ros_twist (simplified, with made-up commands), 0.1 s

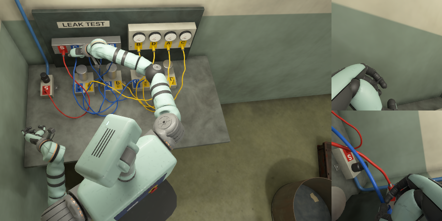R 683 -190 206, 49 -9 -87, 50 84 20, 0, tips 17 30 90, 16 45 92, 5 37 54. L 451 156 223, 74 -44 -51, -51 -86 0, 14, tips 14 -21 90, 14 -59 91, 6 -36 63. Base. Camera -125 97 1340, 23 -37 -90, -65 -75 14

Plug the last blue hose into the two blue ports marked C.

right_twist: {linear: {x: -0.007, y: 0.003, z: 0.004}, angular: {x: 0.00, y: 0.00, z: 0.00}}
right_gripper: {position: 0.000}
right_thumb: {thumb_x: 0.000, thumb_y: 0.000, thumb_z: 0.000}
right_index: {index_x: 0.000, index_y: 0.000, index_z: 0.000}
right_middle: {middle_x: 0.000, middle_y: 0.014, middle_z: -0.013}
left_twist: {linear: {x: 0.000, y: 0.000, z: 0.000}, angular: {x: 0.00, y: 0.00, z: 0.00}}
left_gripper: {position: 0.015}
left_thumb: {thumb_x: 0.000, thumb_y: 0.000, thumb_z: 0.000}
left_index: {index_x: 0.000, index_y: 0.000, index_z: 0.000}
left_middle: {middle_x: 0.000, middle_y: 0.000, middle_z: 0.000}
cmd_vel: {linear: {x: 0.000, y: 0.000}, angular: {z: 0.00}}
